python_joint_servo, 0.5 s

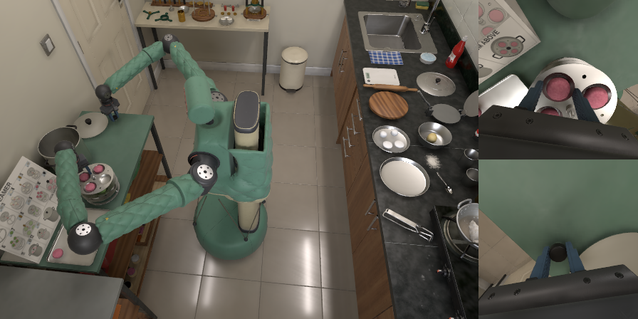R joints 109 56 -112 111 -83 80 -102, 731 -301 804, 1 1 -100, 43 90 1, 30. L joints 115 49 -108 114 105 -85 17, 697 208 911, 0 0 -100, -71 -71 0, 58. Torso joints 452. Base. Camera -198 1069 2274, 7 -60 -80, -100 -9 -2
right.servo_j([1.903, 0.970, -1.960, 1.931, -1.443, 1.389, -1.786])
right.gripper.move(0.030)
left.servo_j([2.014, 0.860, -1.877, 1.987, 1.840, -1.490, 0.290])
left.gripper.move(0.058)
torso.move(0.452)
base.move(0.000, 0.000, 0.000)

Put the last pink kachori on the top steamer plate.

right.servo_j([1.988, 0.970, -1.903, 1.915, -1.355, 1.497, -2.078])
right.gripper.move(0.000)
left.servo_j([2.057, 1.000, -1.888, 1.943, 1.840, -1.568, 0.119])
torso.move(0.453)
